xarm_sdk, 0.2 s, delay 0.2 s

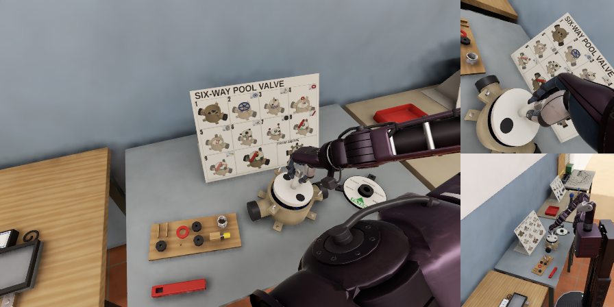R 280 -401 975, 0 0 -100, 100 5 0, 11, tips 13 26 104, 19 50 105, 6 50 105, -8 35 47, -18 35 43. Base. Camera 112 -52 1456, 53 -40 -75, -61 -79 0
arm.set_servo_cartesian([280.4, -401.5, 974.5, -179.9, -0.3, 92.7])
arm.set_gripper_position(117)
arm.move_thumb(13.3, 26.3, 104.2)
arm.move_index(19.4, 49.7, 104.7)
arm.move_middle(5.9, 50.3, 105.4)
arm.move_ring(-8.0, 35.4, 47.1)
arm.move_little(-18.1, 34.8, 42.6)
base.move(0.0, 0.0, 0.0)

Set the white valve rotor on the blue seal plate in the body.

arm.set_servo_cartesian([281.1, -400.6, 969.2, -179.8, -0.1, 92.8])
arm.set_gripper_position(0)
arm.move_thumb(14.0, 38.6, 100.5)
arm.move_index(18.8, 45.6, 102.9)
arm.move_middle(5.3, 43.3, 102.3)
arm.move_ring(-8.2, 34.7, 47.8)
arm.move_little(-17.8, 34.9, 42.4)
base.move(0.0, 0.1, 0.0)
